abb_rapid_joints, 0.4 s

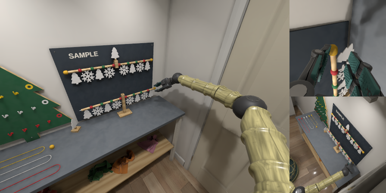R joints 94 38 82 62 -56 -41 -97, 1078 -227 190, 54 57 -61, -73 -4 -69, 40. Torso joints 560. Base. Head -6 30. Camera 140 -11 653, 86 -9 -50, -10 -99 0
MoveAbsJ [94.2,38.5,82.1,62.4,-56.4,-40.6,-97.0], vmax, fine, tool0;
g_MoveTo 40.2;
Set_torso [560.2];
Set_base [0.0,0.0,0.0];
Set_head [-6.0,30.2];

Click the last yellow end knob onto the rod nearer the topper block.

MoveAbsJ [101.5,41.5,70.8,75.2,-62.0,-31.7,-57.2], vmax, fine, tool0;
Set_torso [561.2];
Set_head [-6.1,30.2];
